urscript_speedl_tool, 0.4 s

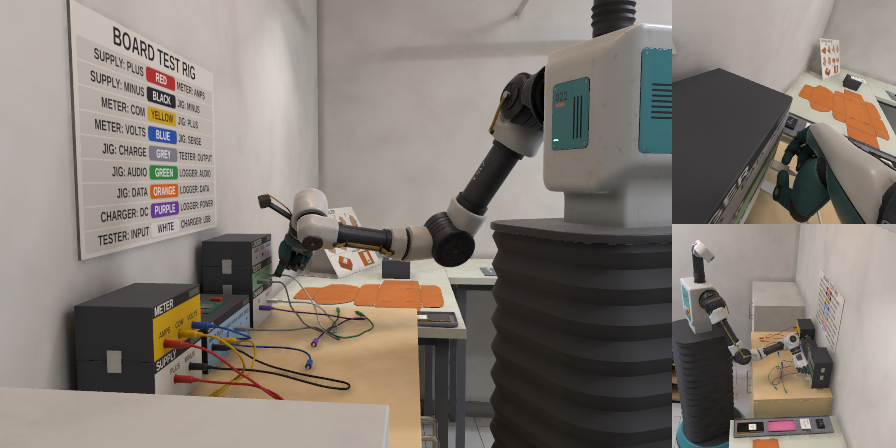R -142 233 1327, -40 91 6, 5 -4 100, 2, tips 17 34 107, 19 57 108, 7 45 63, -10 43 55, -22 42 51. Base. Camera 1198, 0 8 100, 100 1 0

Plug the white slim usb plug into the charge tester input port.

speedl(in_tool([0.002, 0.001, -0.009, 0.05, -0.34, -0.01]), a=5)
rq_move(255)
set_thumb([0.000, 0.000, 0.000])
set_index([0.000, 0.000, 0.000])
set_middle([0.000, 0.000, 0.000])
set_ring([0.000, 0.000, 0.000])
set_little([0.000, 0.000, 0.000])
set_base([0.000, 0.000, 0.000])
